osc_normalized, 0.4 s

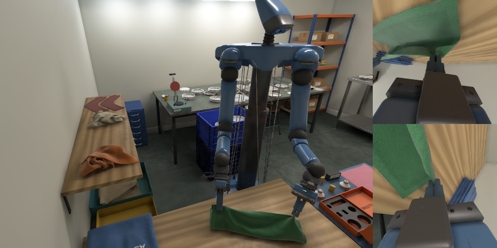R 746 -183 897, 66 6 -75, 74 6 67, 5. L 705 154 904, 62 -37 -70, 51 86 0, 4. Base. Camera 1455 -144 1676, -87 -24 -44, -25 97 -2

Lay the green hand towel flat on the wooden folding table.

[-0.167, -0.020, -0.156, 0.013, -0.045, -0.002, 1.00, -0.171, -0.025, -0.139, 0.000, 0.000, 0.000, 0.99, 0.000, 0.000, 0.000]
